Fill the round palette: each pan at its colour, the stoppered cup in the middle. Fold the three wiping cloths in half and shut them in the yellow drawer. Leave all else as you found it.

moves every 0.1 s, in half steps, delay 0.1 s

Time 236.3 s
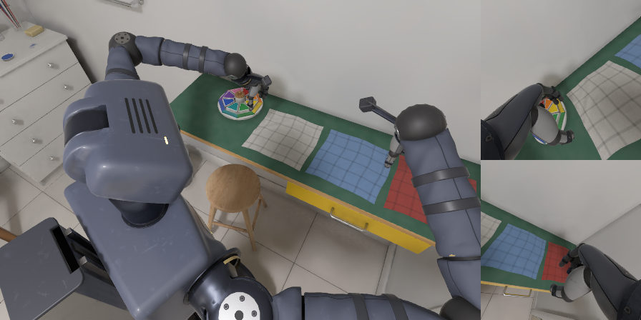C553 R590633351500600500574500567026t515519625i515575626m507544574r490540566l479539560e579611258 L509663442499600497443497418065t515493624i523413625m507413626r490460566l478461559e415600428

hold
hold
hold
hold
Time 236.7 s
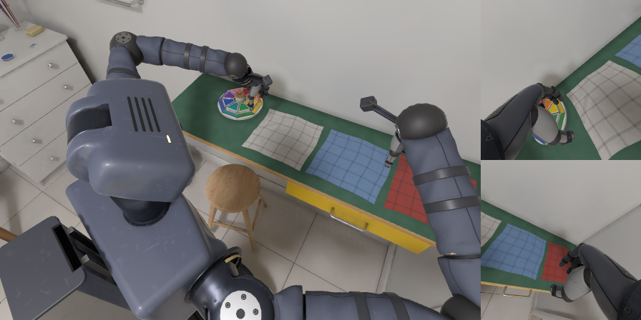C553 R590633351500600500574500567026t515519625i515575626m507544574r490540566l479539560e579611258 L509663442499600497443497418065t515493624i523413625m507413626r490460566l478461559e416600428

Rm500500501
Rt500495501i501507501m499500508r500499503
Rt500484501i502517501m498506527r500498518l501497510
Rt500475499i505526499m498532545r498519546l500505533
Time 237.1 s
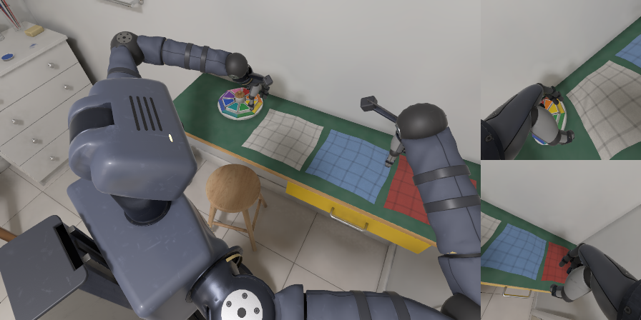C553 R591633351500600500574500567027t515518625i515577626m506543576r490540567l479539560e579611258 L509663442499600497443497418065t515493624i523413625m507413626r490460566l478461559e416600428

Rt500476497i505522497m498553539r496555551l496534546
Rt500484497m499547520r498559533l491563530
Rm501531505r500540508l493555508
Rm500515500r501518498l498526496
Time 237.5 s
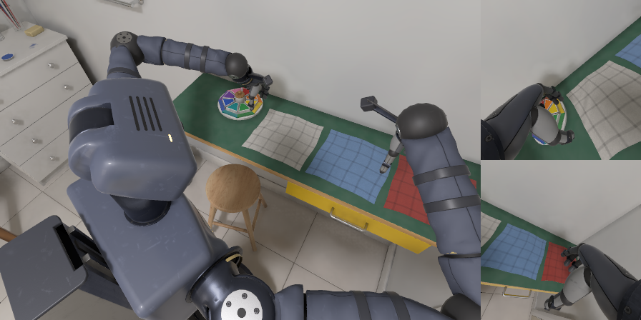C553 R591633351500600500574500567086t515492624i520603625m503584624r487575622l477559605e579611258 L509663442499600497443497418065t515493624i523413625m507413626r490460566l478461559e416600428

Ri500501500r500510498l501508497
Rl500505497
hold
hold
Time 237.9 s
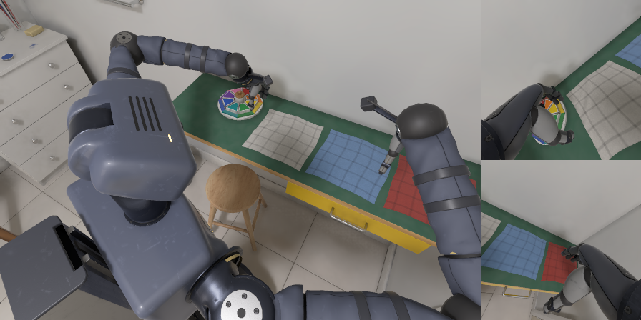C553 R591633351500600500574500567096t515488623i521606624m504606625r488605622l472601604e579611258 L509663442499600497443497418065t515493624i523413625m507413626r490460566l478461559e416600428

R496510495501498498500t500504501i500496501m500498500r500499500l500500501
R491524492505498496500t500516502i500486501m500490500r500491500l501493504
R485542486507496493500t500517502i500485501m500488500r500489500l501491505
R483554482509494489500t500514500i500488500m500488500r500489500l500490504
